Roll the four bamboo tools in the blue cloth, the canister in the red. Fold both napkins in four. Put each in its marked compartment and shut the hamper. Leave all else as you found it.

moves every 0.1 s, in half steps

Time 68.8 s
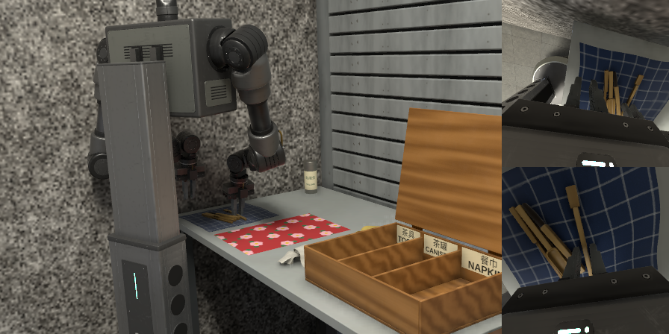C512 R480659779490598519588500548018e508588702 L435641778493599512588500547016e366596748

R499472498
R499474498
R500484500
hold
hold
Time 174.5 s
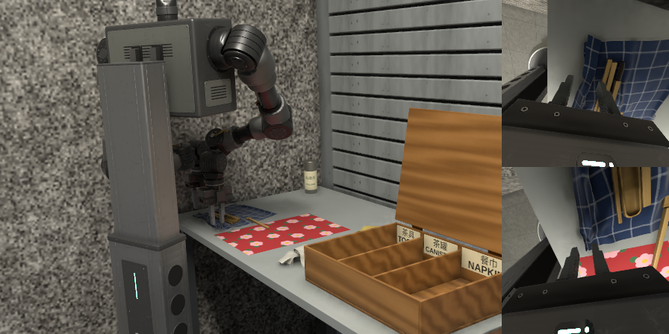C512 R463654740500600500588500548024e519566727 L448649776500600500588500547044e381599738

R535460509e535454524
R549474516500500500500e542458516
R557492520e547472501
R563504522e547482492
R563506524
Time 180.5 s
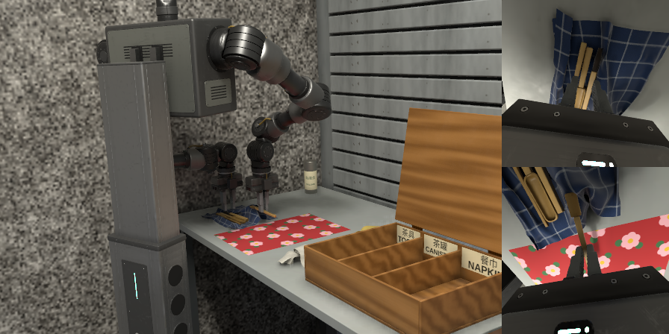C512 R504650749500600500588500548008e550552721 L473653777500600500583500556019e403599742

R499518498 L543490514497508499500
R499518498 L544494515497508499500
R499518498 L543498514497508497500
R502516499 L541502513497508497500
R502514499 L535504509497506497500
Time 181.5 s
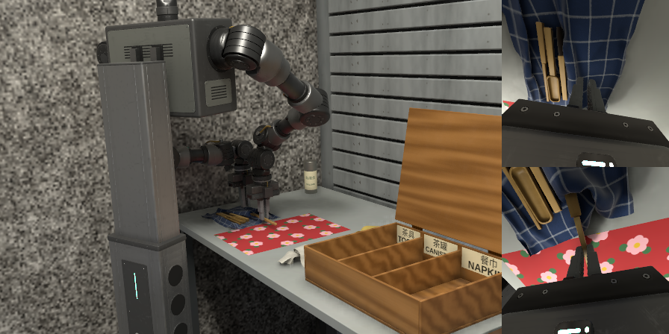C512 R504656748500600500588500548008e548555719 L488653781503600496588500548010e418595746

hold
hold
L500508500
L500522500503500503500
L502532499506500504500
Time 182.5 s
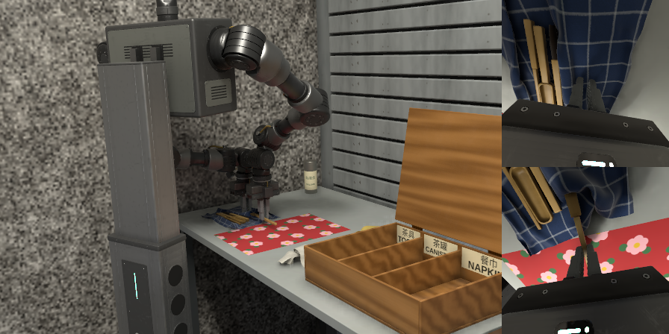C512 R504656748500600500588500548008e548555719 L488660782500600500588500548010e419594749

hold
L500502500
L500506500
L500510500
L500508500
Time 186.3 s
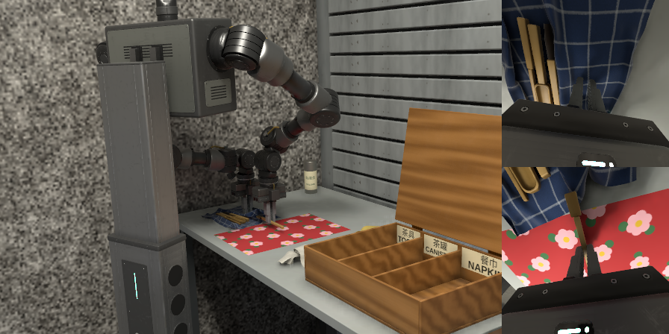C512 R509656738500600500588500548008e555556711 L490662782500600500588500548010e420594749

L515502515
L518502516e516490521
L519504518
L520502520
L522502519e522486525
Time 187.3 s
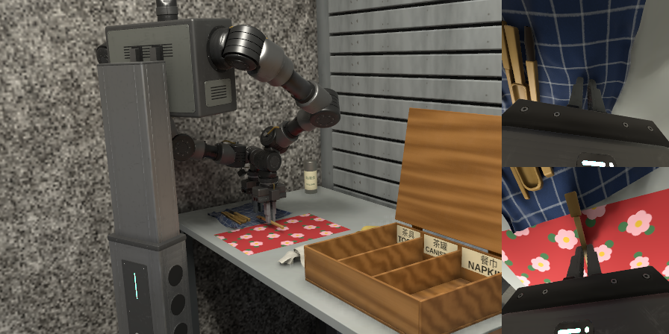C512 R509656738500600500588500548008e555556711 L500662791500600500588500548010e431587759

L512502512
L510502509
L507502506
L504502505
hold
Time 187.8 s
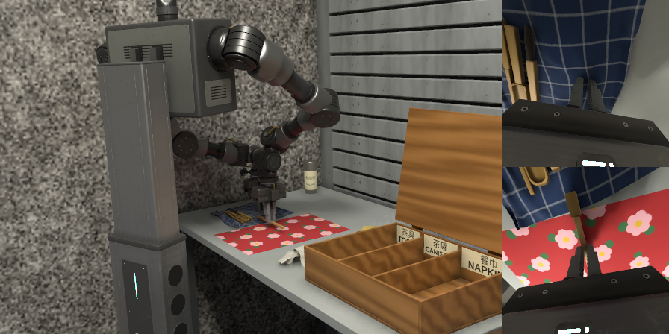C512 R509656738500600500588500548008e555556711 L501662793500600500588500548010e434585761

hold
hold
R498488501e503488507 L497488499500500500520
R495474502 L496470502
R486462508 L491452504
R478460514 L482444508
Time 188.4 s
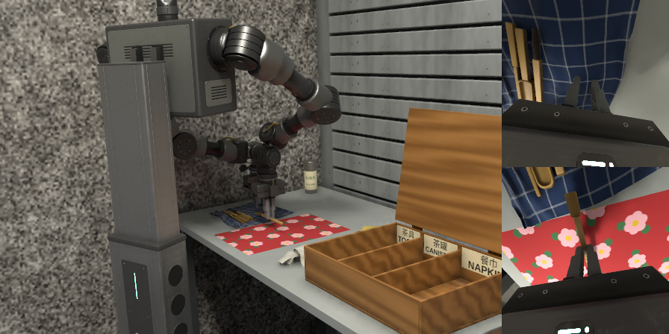C512 R508652739500600500588500548008e556553713 L501656793500600500588500548028e432586760

R471460524 L468444512
R467468530 L456450515
R463480536 L447462519
R461488541 L442472522
R462494543 L437478521
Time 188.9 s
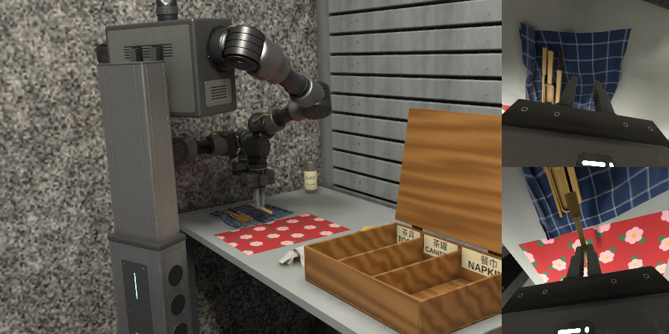C512 R500645747500600500588500548008e549550722 L490644797501600500588499548030e424591756

R463498545 L435478520
R465500544e458494534 L438480519
R465500544 L437482515e474512481
R468500547 L435484511e473512475
R468502545 L433486506e472512471
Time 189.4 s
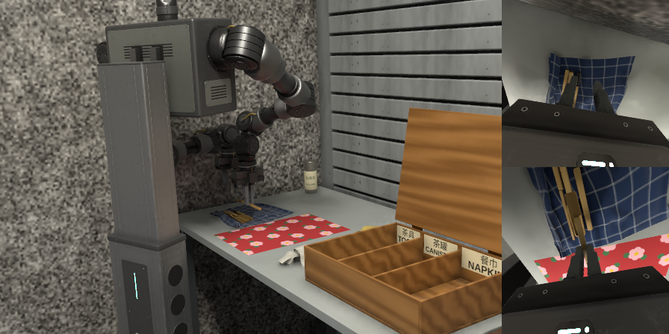C512 R491645759500600499588500548008e537549731 L473639802501600500588499548030e415595751

R468502545 L431490498
R467502543 L432494491
R470502542 L440496487
R474502536 L449496490
R481500526 L462498493
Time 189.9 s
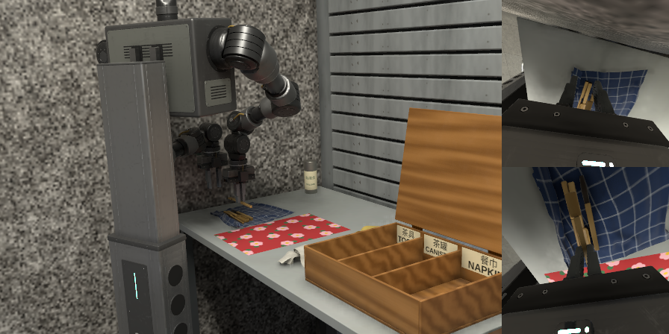C512 R483645770500600499588500548008e526549737 L457637800500600500588500548030e408598743

R487500519 L473500494
R494500511 L485500496
hold
R500500500
hold
hold
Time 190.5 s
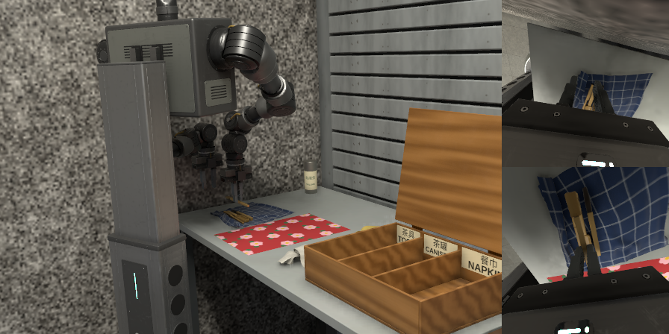C512 R481645772500600500588500548008e522549738 L453637799500600500588500548030e406598740

R498514501
R499526503
R497534503
R498532505
R497534503
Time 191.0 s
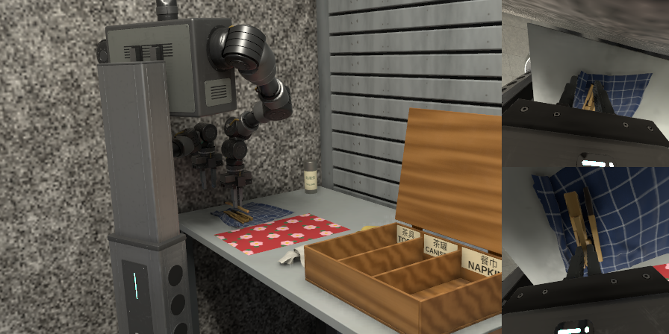C512 R481651773500600499588500548008e519552737 L453637799500600500588500548030e406598740

R500530504
R498520501
hold
R500500500
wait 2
R500500500
R500502500
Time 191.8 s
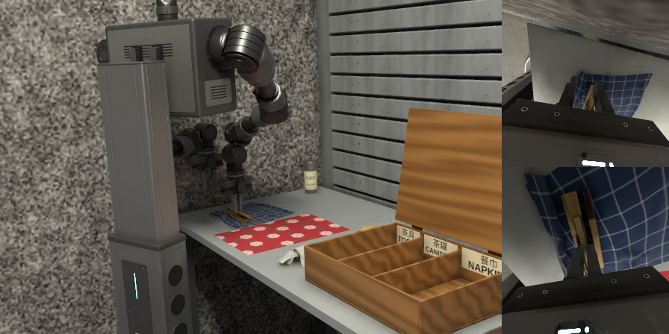C512 R480656774500600500588500548008e516554737 L453637799500600500588500548030e406598740

R500504500
R500506500
R500506500
R499504498
R499504498
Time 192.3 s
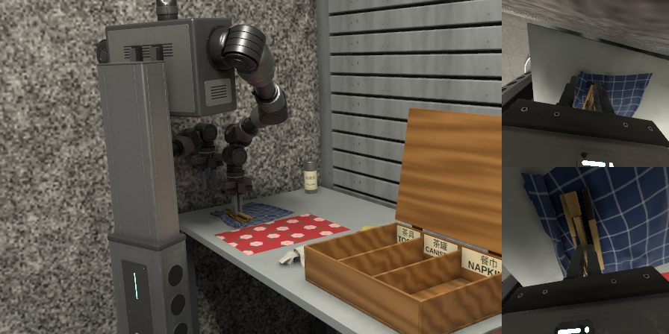C512 R480657774500600500588500548008e515555736 L453637799500600500588500548030e406598740

R500504500
R500504500
R500504500
R500506500
R500500500
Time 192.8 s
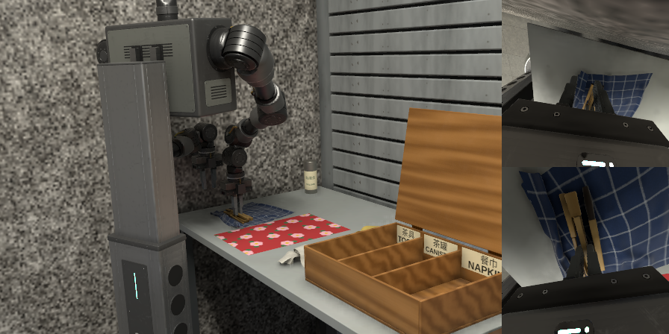C512 R480658774500600499588500548008e515556736 L453637799500600500588500548030e406598740

hold
hold
hold
hold
hold
R500500500502500499512
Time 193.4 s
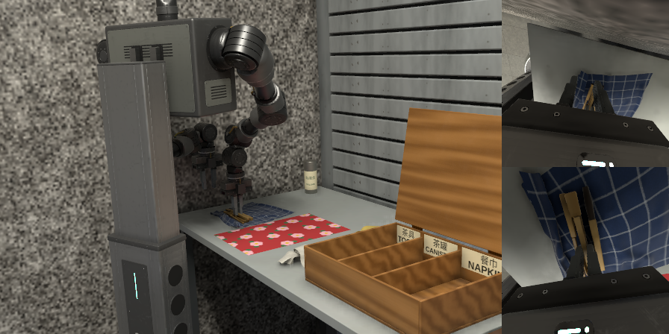C512 R480658774500600500588500548008e515556736 L453637799500600500588500548030e406598740

R500498500
hold
R500498500
hold
hold
hold
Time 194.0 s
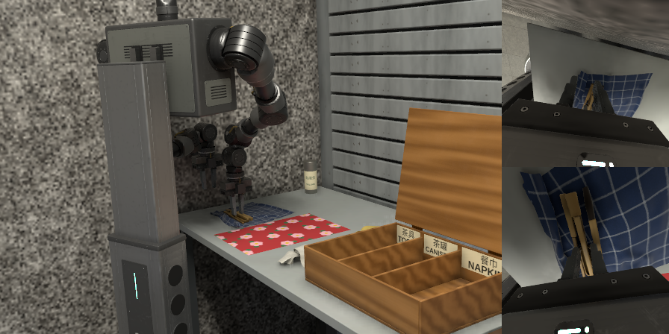C512 R480658774500600500588499548020e515555736 L453637799500600500588500548030e406598740

R500486500500500500506
R498472496
R496462486501500502500
R491462475503500503500
R487472462506500504500
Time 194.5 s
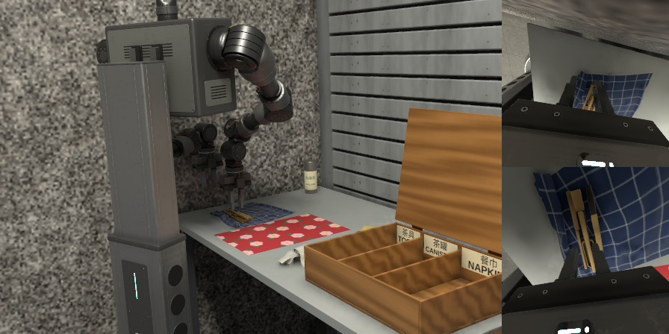C512 R480651771500600502588500548026e521553736 L453637799500600500588500548030e406598740

R482486451509500505500 L503502497
R482496445509500505500 L510516483
R482498445509500505500 L518530468
R484500450507500506500e529514476 L523538459
R486500458507500506500 L525540458
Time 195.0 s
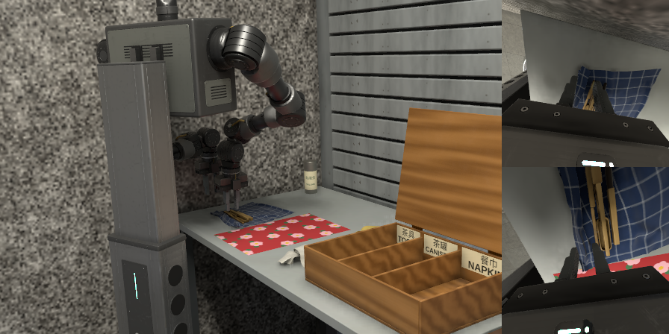C512 R475649758495599509588500548026e531557729 L457642794500600500588500548030e403599739

R488500468506500504500 L525540458
R492500477 L522538462
R495500489 L513524475
hold
L502500499
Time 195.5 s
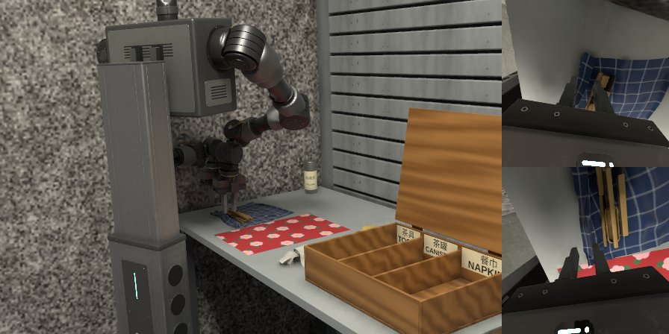C512 R473649753494599512588500548026e533559727 L461650786500600500588500548030e400599739

hold
hold
R502500499
R500502500 L500500500500500500490
R497514499 L500512500
R497528497 L503524501
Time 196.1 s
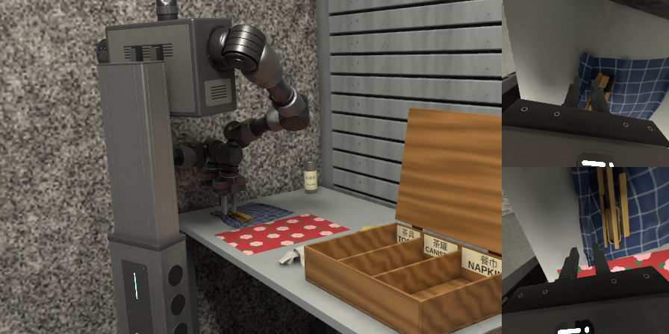C512 R473650753494599512588500548026e533559726 L461651786500600500588500548020e400599739

R496534495 L503530501
R495534498 L501530502
R495534498 L501530502
R495534498 L503528501
R497520499 L503516501
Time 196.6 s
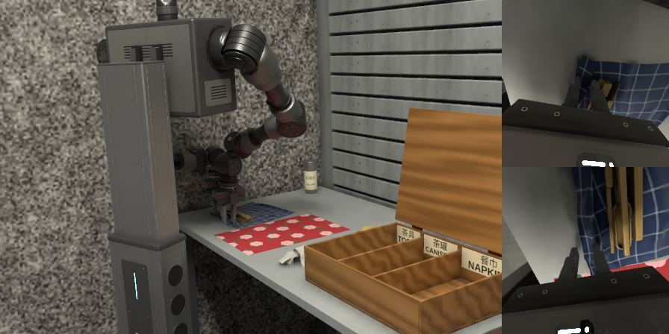C512 R472660753494599512588500548026e530564724 L462659786500600500588500548020e399599742

hold
R499500498
hold
hold
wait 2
R500506500
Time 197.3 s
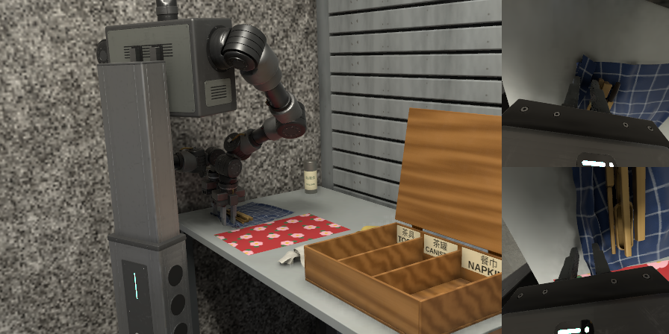C512 R472660752494599512588500548026e529565724 L462659787500600500588500548020e399599742

R500510500
R500510500
R501506502
hold
hold
R501504502501500502492
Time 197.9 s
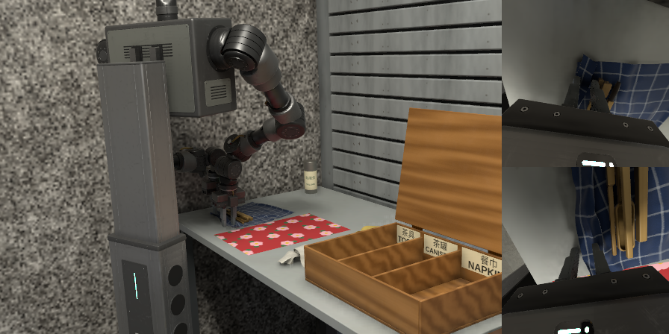C512 R472661752494599512588500548026e529565723 L462659786500600500588500548020e399599742

R503504503
R505504502
R506504504
R505504502500500500492
R506504504
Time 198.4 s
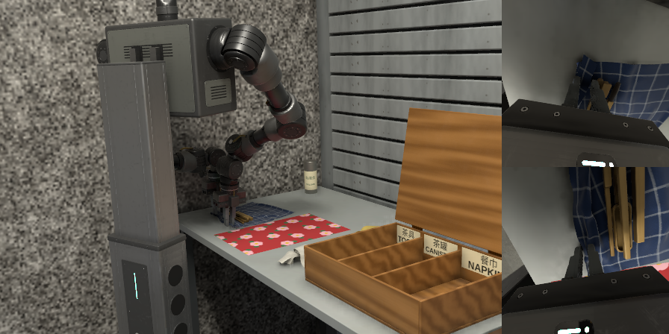C512 R473661753493599513588500548010e530565723 L462659786500600500588500548020e399599742

R505504502500500500496
R508504503
R507504501500500500497
R508504503
hold
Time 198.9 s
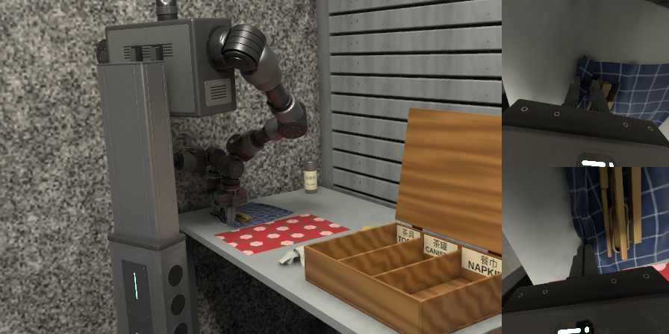C512 R474661753493599513588500548002e530565723 L462659786500600500588500548020e399599742

R508504503
hold
hold
hold
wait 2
L500502500
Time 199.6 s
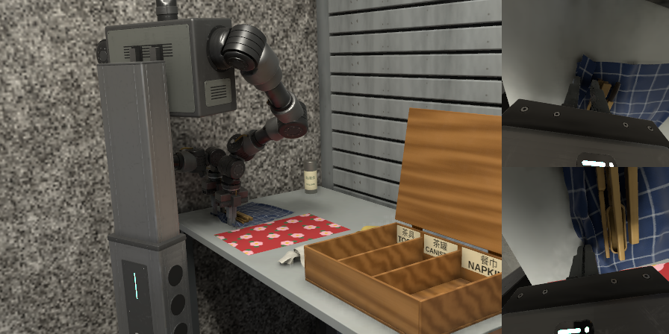C512 R474661754493599513588500548002e531565723 L462659786500600500588500548020e399599742

L500504500
L500506500
hold
L500504500
L500504500
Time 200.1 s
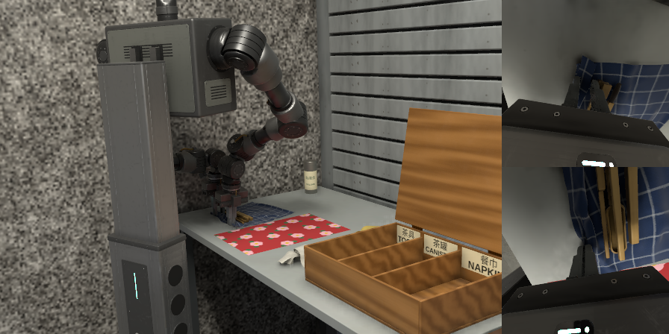C512 R474661754493599513588500548002e531565723 L462660786500600500588500548020e399599742

L500504500
L501504502
hold
hold
hold
L499500498500500500492
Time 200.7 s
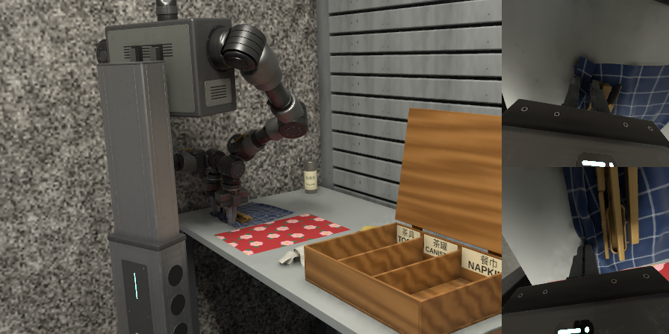C512 R474661754493599513588500548002e531565723 L462661787500600500588500548020e399599743

L497500497
L494500496
L495500498500500500493
L495500498500500500495
L495500498
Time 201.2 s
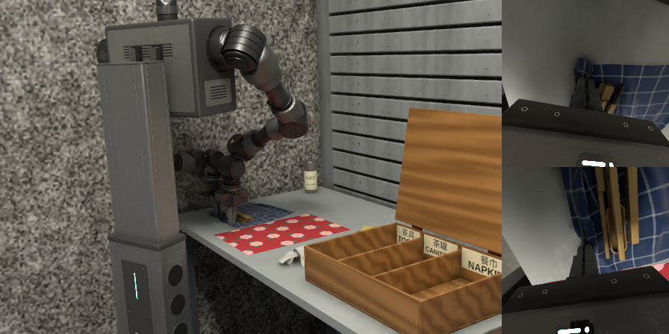C512 R474661754493599513588500548002e531565723 L460661786500600500588500548005e398599742

L494500496500500500497
hold
L497502499
hold
hold
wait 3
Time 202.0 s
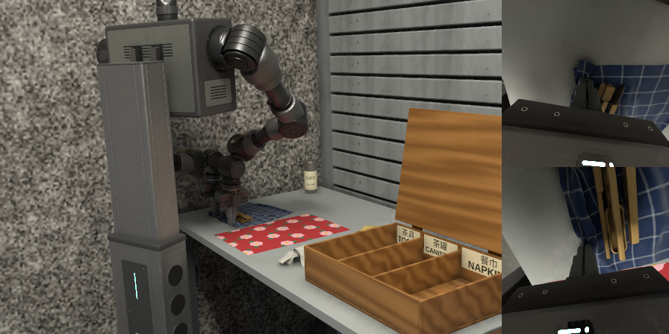C512 R474661754493599513588500548002e531565723 L460661785500600500588500548002e397599741

R503492501502502495500 L496490495502500495500
R503478501505502491500 L492478492505500491500
R503468503505502491500 L494468496505500491500
R505468502501500497500 L500462500501500497500
R511472506497500503500 L511460506498500505500
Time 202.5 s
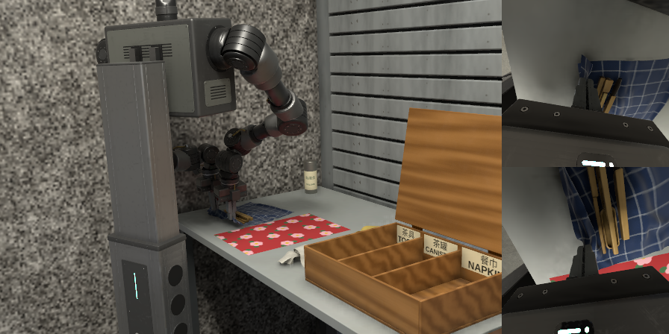C512 R475655754497599515588495547002e531563724 L459654784505600502588495548002e395600737

R519474509493498510500 L520462511496500511500
R525478513494498511500 L529470516494500511500
R528482514494498511500 L531476517493500510500
R528486514495500509500 L531484517495500509500
R524492515497500508500 L529492516495500509500
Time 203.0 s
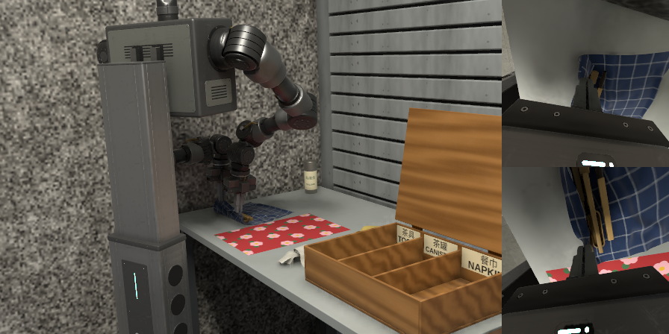C512 R481651757489599510588504548002e539558724 L465648788496600498588504548002e406598743

R518496512498500505500 L517498510
hold
hold
hold
hold
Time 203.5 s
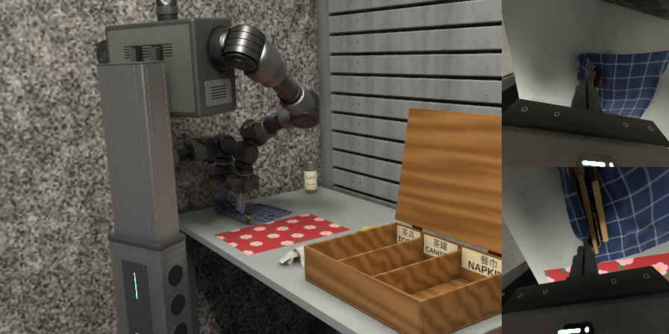C512 R483650759487599509588507548002e541557723 L468648789494600496588507548002e409597745

hold
R509502505498498501500 L514502507499500503500
R520502511497498503500e510488502 L526504515
R526504515496500506500 L535510519498500505500
R526508515497500508500 L534516518497500508500
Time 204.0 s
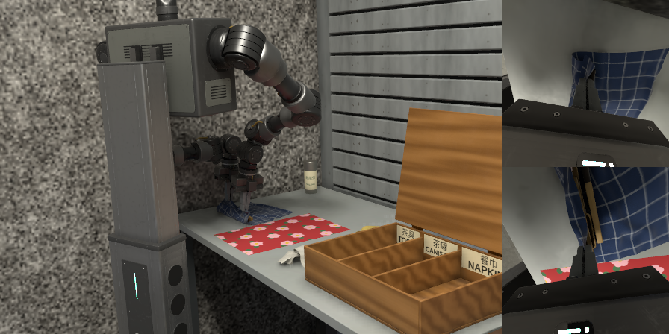C512 R486651760485599508587509549002e542556723 L472649792492600496587510548002e413596750

R525510513497500508500 L531520517496500506500
R523512512 L529524516497500503500
R517512510499500503500 L523526512
R514512507 L517524508
R509510505 L510520507500500500500
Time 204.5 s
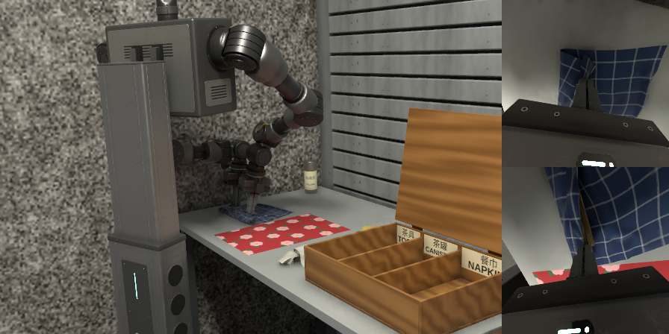C512 R492654764481598506586514548002e544556722 L479655795488599493587514547002e421592757

R506508504 L507514506
L503508503
hold
hold
hold
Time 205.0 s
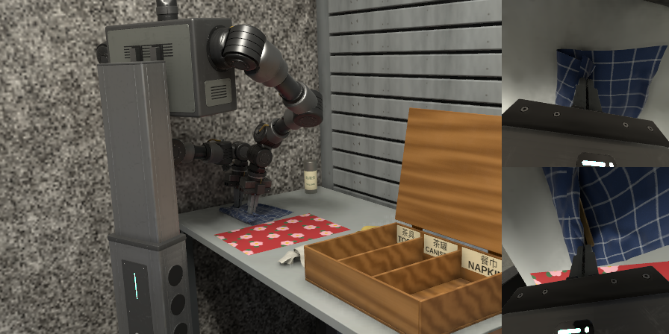C512 R493655764481598506586514548002e543556722 L480657796488599493587514547002e422591758

R508500503500500500526 L505498502500500500526
R517500508 L511498506
R520498511 L517496508
R521498513 L517494510
R523496512 L519492509
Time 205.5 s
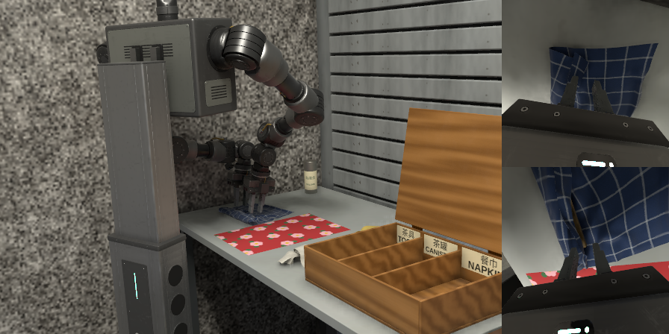C512 R497655766481598506586514548028e544555722 L483656798488599493587514547028e424590760

R523494512 L517490510
R514494507 L511492506
hold
hold
hold
R510492509501500497500 L505492506501500497500
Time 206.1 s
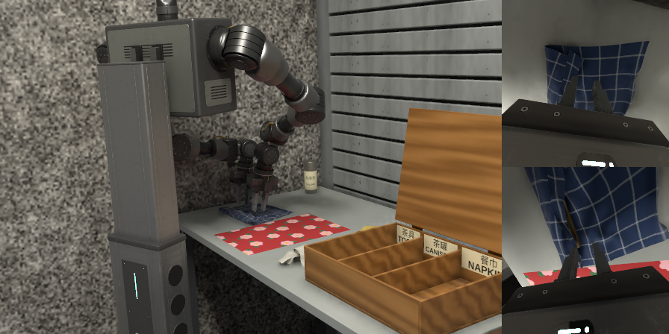C512 R499654767481598506586514548028e545554722 L485655799488599493587514547028e427588762

R521486517502500495500 L515486513503500497500
R535480528504500494500 L525480522504500494500
R544480535504500494500 L531480526503500492500
R553486540503502492500e503474516 L535486528503500492500
R553496540503502492500e495480518 L539494529503500492500
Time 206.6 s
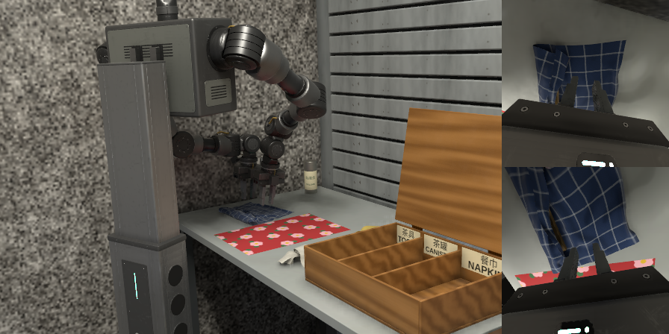C512 R509650775486599509587508548028e546549725 L491651804493600496588508548028e430586765

R553504540503502492500e489486516 L540502530504500494500
R552508538504500494500 L541506528506500493500
R549508535504500494500 L537508525504500494500
R543508529504500494500 L533506520504500494500
R530506524 L524504515502500495500
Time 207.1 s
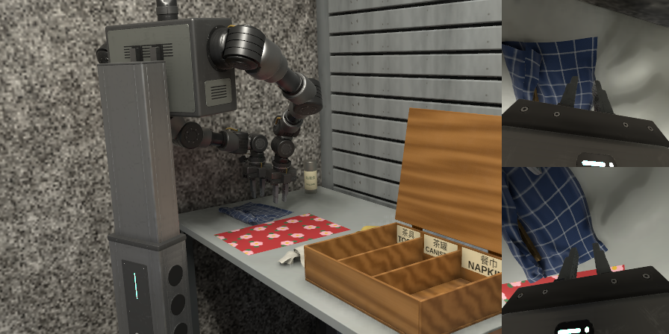C512 R521651784492599511588502548028e543548728 L501652811498600499588502548028e438578771

R523504516503502497500 L516504511
R510502509 L510500507501500497500
L503500501
hold
R499500498
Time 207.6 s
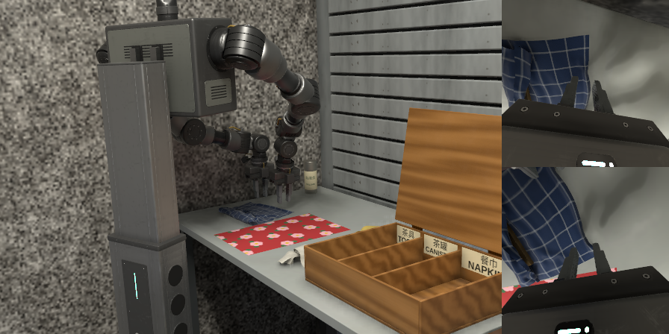C512 R524652786493599513588500547028e542548729 L503653812500600500588500548028e440576773

hold
R500506500 L500504500
R500514500 L500514500
R500522500 L500522500
R500526500 L500524500
